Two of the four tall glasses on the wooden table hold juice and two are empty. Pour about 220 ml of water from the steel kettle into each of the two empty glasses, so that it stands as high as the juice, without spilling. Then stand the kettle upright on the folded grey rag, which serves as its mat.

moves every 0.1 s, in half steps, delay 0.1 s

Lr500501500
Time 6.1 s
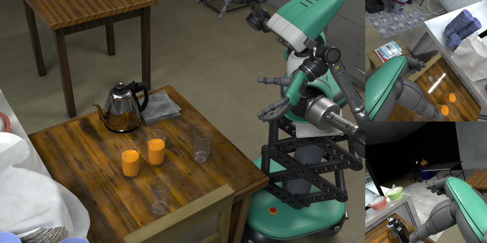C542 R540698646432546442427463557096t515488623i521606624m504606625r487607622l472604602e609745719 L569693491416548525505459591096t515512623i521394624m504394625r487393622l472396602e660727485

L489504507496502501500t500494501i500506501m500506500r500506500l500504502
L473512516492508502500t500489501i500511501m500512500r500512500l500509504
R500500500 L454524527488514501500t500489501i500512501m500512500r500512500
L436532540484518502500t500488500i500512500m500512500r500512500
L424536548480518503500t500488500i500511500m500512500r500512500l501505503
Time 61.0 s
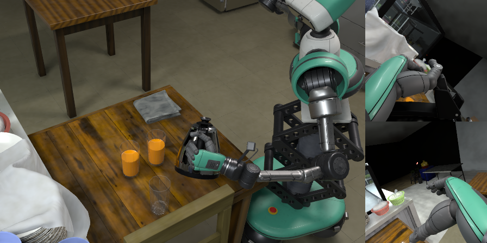C542 R540680646432546442427463557096t515488623i521606624m504606625r487607622l472604602e620721720 L519736493448500585582528550000t556431590i519466574m505463567r490462559l478463555e640764492

hold
hold
L503478495501494498500
L503460487501490498500
L504444470501484498500r500499498
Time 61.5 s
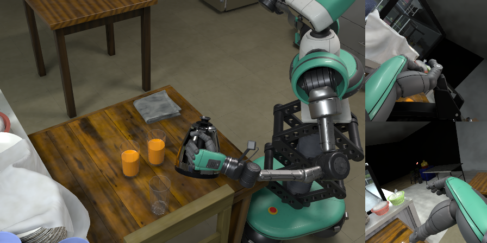C542 R540680646432546442427463557096t515488623i521606624m504606625r487607622l472604602e620721720 L518733491445500583580528553000t556431590i519466574m505463567r490462559l478463555e641763491

L501440452503480497500
L498440434506478498500i505490484
L495446422506480498500
L493458413504480499500e491462475
L491466407504480501500
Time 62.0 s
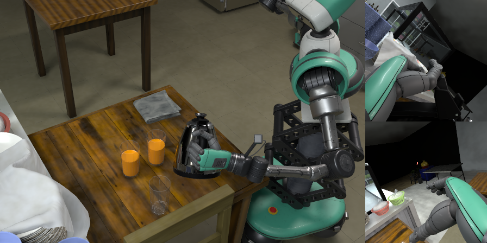C542 R540680646432546442427463557096t515488623i521606624m504606625r487607622l472604602e620721720 L517721475432498573570527566000t556431590i520466574m505463567r490462558l478463555e641757486

L489476406506480500500
L487484406506482500500
L485494407506484500500r500498499l499496493
L483502407505484503500e456482491
L481510408505484503500i504490483
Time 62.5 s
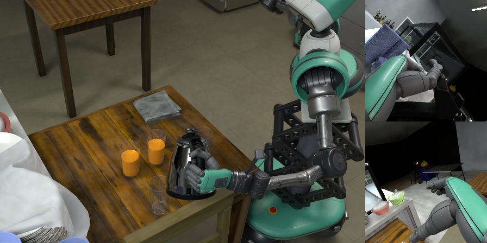C542 R540680646432546443427463557096t515488623i521606624m504606625r487607622l472604602e621721720 L512717449421494562558527577000t556431590i520466574m505463567r490462559l478463555e633753483

L480516412504484501500
L483522424504484501500
L485522440504486501500
L491522459504488499500
L496518478504490499500
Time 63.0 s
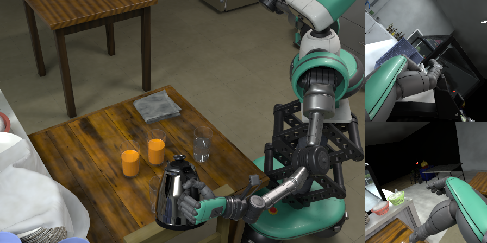C542 R540680646432546443427463557096t515488623i521606624m504606625r487607622l472604602e621721720 L507724427414491550546528584000t556431590i520466574m505463567r490462559l478463555e617750484

L500510492504492499500
L500500500
Lt465505513r499499498
hold
hold
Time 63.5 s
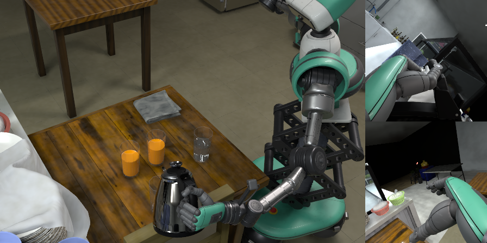C542 R540680646432546443427463557096t515488623i521606624m504606625r487607622l472604602e621721720 L507727426412491547543528586000t556431590i520466574m505463567r490462559l478463555e616751485

L501492504502500499500
L501492504499500498500
L502490506497500497500r500499499
L500490506495500497500i503490483
L498488509495500497500
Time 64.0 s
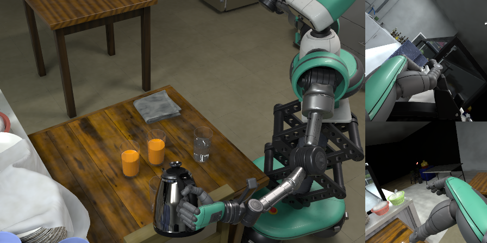C542 R540680646432546443427463557096t515488623i521606624m504606625r487607622l472604602e621721720 L506726427412494547543530585000t556431590i519466574m505463567r490462559l478463555e616751485

L496486509495500497500r501498499
L497484511493500496500
L497484511491500496500
L497484513490500494500t466504513
L496484516490500492500
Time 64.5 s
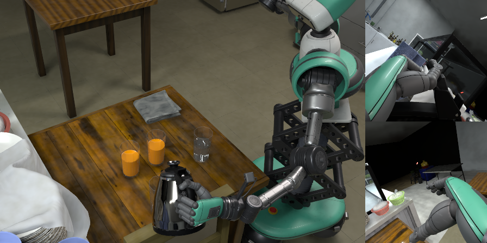C542 R540680646432546443427463557096t515488623i521606624m504606625r487607622l472604602e621721720 L505725429412501547544537582000t556431590i519466574m505463567r490462559l478463555e617750484

L497484518490500492500i504490483
L497486518490500494500
L497488513493500496500
L499488511493500496500r500499498
L499488511495500495500
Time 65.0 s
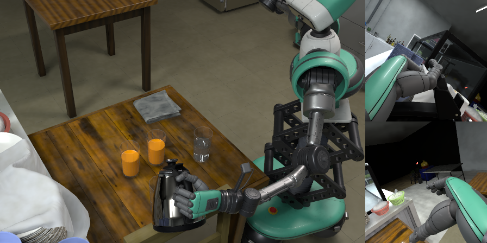C542 R540680646432546443427463557096t515488623i521606624m504606625r487607622l472604602e621721720 L504724432412508547545543578000t556431590i519466574m505463567r490462559l478463555e618749483

L500486508496500495500e512486490
L500488508497500497500e510486491
hold
L501492504499500498500r499499499l499496492
hold
